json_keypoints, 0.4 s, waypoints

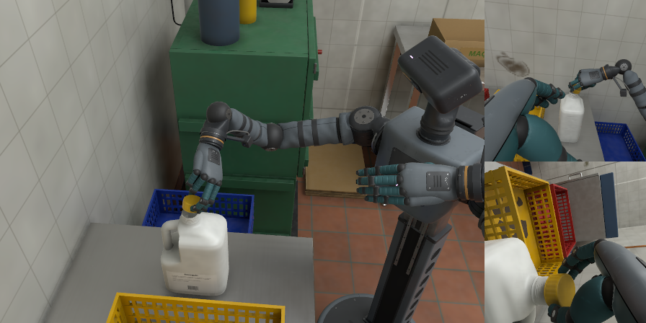R 582 -281 295, 62 -9 -78, 33 93 16, 40, tips 15 19 124, 23 74 125, 6 75 126, -10 43 56, -22 42 51. L 342 59 472, -15 -73 -66, -87 41 -26, 96, tips 15 12 123, 21 -106 124, 4 -106 125, -13 -107 122, -28 -104 102. Camera 976 388 1073, -48 -59 -65, -77 64 -1
{"right": {"points": [506.8, -270.0, 387.9, 571.8, -308.6, 290.0, 591.6, -252.6, 299.5], "thumb": [15.2, 19.3, 124.3], "index": [23.4, 74.1, 125.3], "middle": [5.8, 74.8, 125.6], "ring": [-10.1, 43.2, 55.7], "little": [-21.9, 41.7, 50.9]}, "left": {"points": [360.3, 147.4, 551.5, 291.9, 83.4, 456.8, 393.1, 35.5, 487.0], "thumb": [15.0, 12.0, 123.1], "index": [21.1, -105.6, 124.2], "middle": [4.0, -106.2, 125.3], "ring": [-12.6, -106.9, 121.5], "little": [-28.2, -104.3, 102.2]}}

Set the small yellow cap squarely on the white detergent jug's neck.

{"right": {"points": [509.3, -269.7, 375.0, 578.2, -300.4, 279.0, 592.7, -258.3, 286.6], "thumb": [16.6, 40.9, 119.3], "index": [22.3, 64.2, 123.3], "middle": [5.7, 62.8, 122.4], "ring": [-10.2, 42.9, 55.6], "little": [-21.5, 41.7, 50.8]}, "left": {"points": [360.3, 147.6, 551.3, 291.9, 83.5, 456.5, 393.1, 35.7, 486.8]}}
